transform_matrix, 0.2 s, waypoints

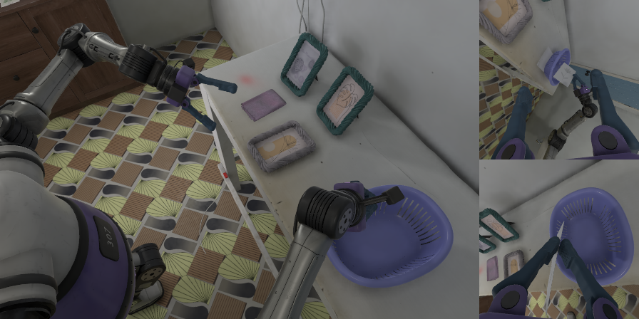R 726 -242 220, 68 16 -72, -37 -77 -52, 1. L 544 94 294, 65 -57 -50, 60 -1 80, 100. Camera 414 -456 865, 15 56 -81, 91 -41 -11
right matrix: 0.635 -0.371 0.678 0.726 -0.618 -0.770 0.157 -0.242 0.464 -0.519 -0.718 0.220; gripper: 0.001
left matrix: 0.461 0.599 0.655 0.544 0.823 -0.013 -0.567 0.094 -0.331 0.801 -0.499 0.294; gripper: 0.100

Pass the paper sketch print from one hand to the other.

right matrix: 0.620 -0.422 0.662 0.718 -0.704 -0.671 0.232 -0.219 0.347 -0.610 -0.713 0.215; gripper: 0.000
